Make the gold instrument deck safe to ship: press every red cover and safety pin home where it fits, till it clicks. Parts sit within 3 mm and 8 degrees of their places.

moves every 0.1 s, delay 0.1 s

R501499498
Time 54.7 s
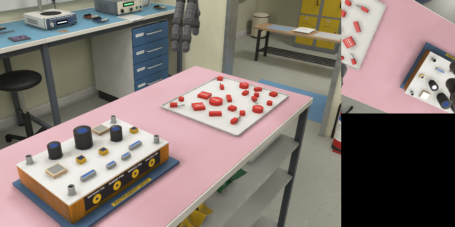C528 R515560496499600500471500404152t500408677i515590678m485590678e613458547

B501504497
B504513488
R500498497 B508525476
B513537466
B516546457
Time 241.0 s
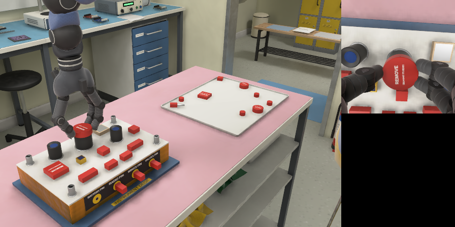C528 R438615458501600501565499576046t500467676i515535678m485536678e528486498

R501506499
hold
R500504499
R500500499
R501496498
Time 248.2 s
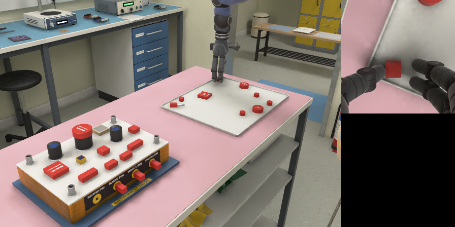C528 R559642627501600500468500405038t500469676i515530678m485529678e624511549

R500497497
R501497501
R502497503
R503499503
R502501502
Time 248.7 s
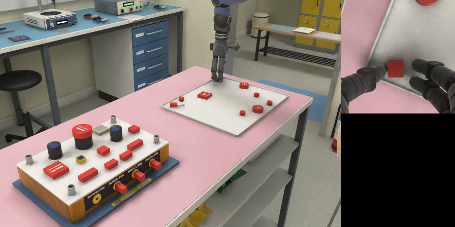C528 R559641627501600500468500405038t500469676i515530678m485529678e623511548

R502502500
R501502499
hold
hold
hold
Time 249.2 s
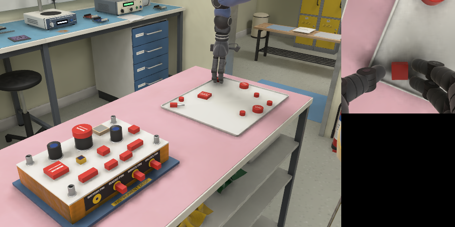C528 R560643628501600500468500405038t500469676i515530678m485529678e622512548

R501498497500498500500t500504500i500495500m500495500
R500498496500496500500
R500499496500495501500t500504500m500495500
R500499497500495501500t500504500i500495500m500495500
Rt500504500m500495500
Rt500504500i500496500m500495500
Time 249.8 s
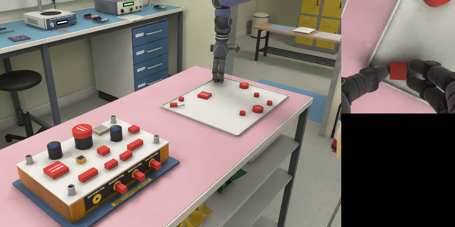C528 R560643628500600500474500403028t500473676i515524678m485524678e623512548

R501499498t500504500i500495500m500495500
Rt500499500i500499500m500494500
Ri500501500m500498500
Rt500509497i500494498m500493497
Rt500519493i500486495m500487494
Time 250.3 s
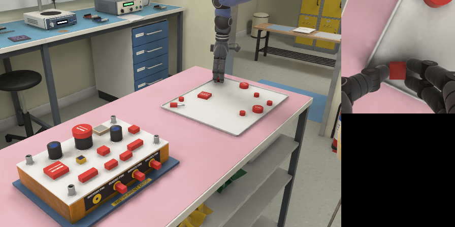C528 R560643627499600500475500403024t500475677i515521678m485521679e623512548

Rt500524490i500481493m500481492
R500498497
R500491496i500482493m500485495
R498483494i500479492m500496499
R493476486501498500500t500514495i500480492m500503502
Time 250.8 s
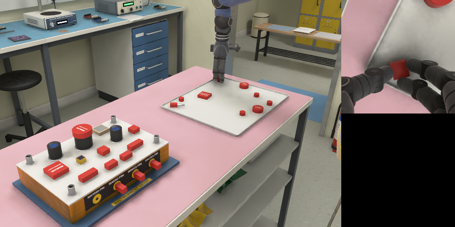C528 R560641627500600500475500403010t500482674i515521678m485508674e625510549

R486474475500496500500t500512496i500481493m500504502
R479474463500494500500
R473474455499493500500t500514494i500479492m500499500e502486502
R469475450499492500500t500517493i500477491m500497500
R468476449499492500500t500519492i500476490m500496499
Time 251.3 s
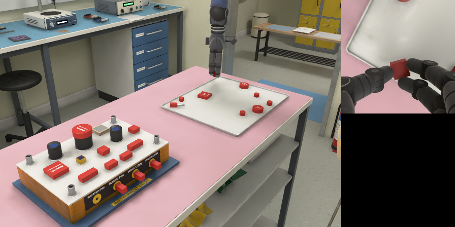C528 R549628610499600501484501401011t500482675i515521678m485510675e633501550

R468479447499491500500m500497499
R468480447499491500500t500520491i500473489m500496499
R468482447499492500500e484494500
R467482447499492500500e479493500
R467482447499491500500e477489499
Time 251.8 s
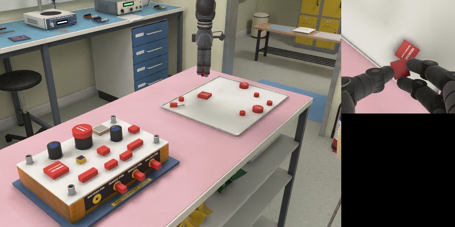C528 R532618582499600501500501400010t500483675i515521678m485509675e629496551

R467484446498491500500e473484498
R466483445498491500500e469487498
R467485446499492499500
R468486446499492500500i500472488m500498499
R468486447499491500500
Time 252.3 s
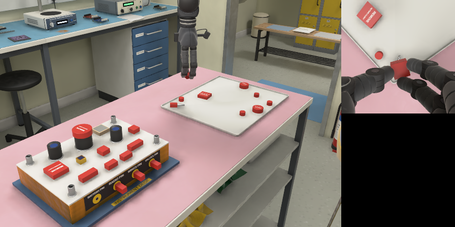C528 R515611557499600500514500401010t500483675i515521678m485509675e618490550

R467486446499491500500t500517493i500474489m500500501
R466487445499491500500t500513495i500477491m500503502e457474490
R467489446500491500500e452462486
R467487446500491500500t500514494m500501500e455474485
R468489445499492500500t500516494i500476490m500500499e460493486
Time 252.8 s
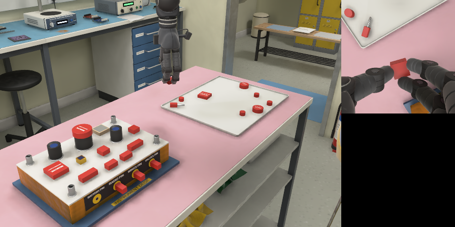C528 R495604525499600500532500405011t500482675i515521678m485511677e593479543

R467490446499492500500t500517493i500475489m500499499e460498485
R467493446499491500500e457501482
R467493446499491500500m500500501e456500479
R466493445500491500500i500474489e457499478
R467494446500491501500e458500476
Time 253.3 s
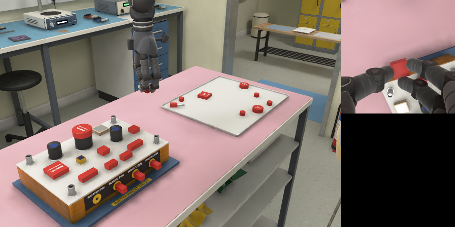C528 R478600497500600499547499412011t500482675i515522678m485510676e569477533

R467496444499491501500
R467498445499491500500t500519491i500472487m500498499
R467500445500491500500
R467503446500492501500m500499500e457505466
R468507446500492501500
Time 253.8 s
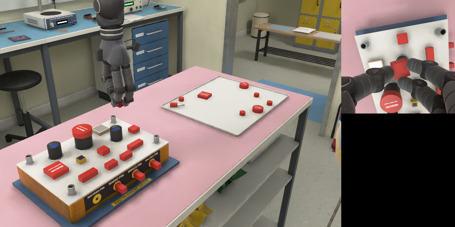C528 R459600468500600499561499421010t500483675i515521678m485510676e546478516

R469511446500491501500
R470519449500492500500
R473524456500493501500
R481530466500495501500
R488530479500497501500e483520479
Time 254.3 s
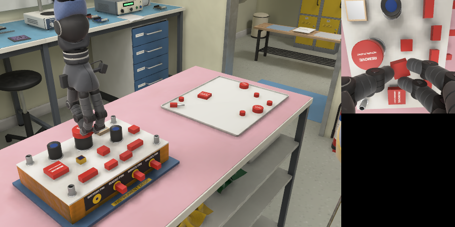C528 R443610442500600498572498431011t500483675i515521678m485510676e527487497

R495525490
R499517496500499501500i500471487
R501508499
hold
hold
